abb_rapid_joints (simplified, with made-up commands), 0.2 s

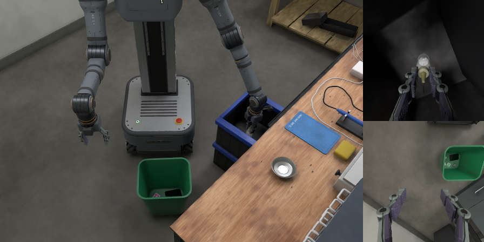R joints 23 0 82 0 -105 0, 531 -216 615, 0 0 -100, 0 100 0, 72. L joints 1 28 30 46 -41 -109, 242 494 304, 0 0 -100, 94 34 0, 22. Torso joints 531. Camera 1312 126 1730, -62 0 -79, 1 100 -1
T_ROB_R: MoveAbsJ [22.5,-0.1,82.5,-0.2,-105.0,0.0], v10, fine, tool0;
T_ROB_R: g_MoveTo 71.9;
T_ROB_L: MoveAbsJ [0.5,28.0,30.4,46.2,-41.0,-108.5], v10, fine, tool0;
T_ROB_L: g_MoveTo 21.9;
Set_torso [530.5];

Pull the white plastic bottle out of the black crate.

T_ROB_L: MoveAbsJ [-2.5,28.8,35.8,45.3,-43.1,-107.2], v150, fine, tool0;
T_ROB_L: g_MoveTo 0.0;
